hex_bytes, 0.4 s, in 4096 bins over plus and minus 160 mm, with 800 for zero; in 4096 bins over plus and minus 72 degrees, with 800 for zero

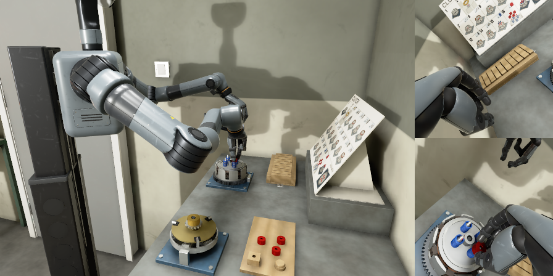R 105 404 1034, 0 100 -1, 35 1 94, 13, tips 16 32 123, 25 63 125, 6 61 124, -13 40 61. L 139 320 1285, 0 100 1, -95 0 30, 13, tips 17 -32 124, 25 -62 124, 6 -61 124, -13 -40 66. Base. Camera 524, 0 30 95, 100 1 0

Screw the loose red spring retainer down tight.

8088117F87FB804DA7FFF7F87D381080583180A8008188057FF8077DC800800800800800800DD8800800800800800800800800800800800800800800800
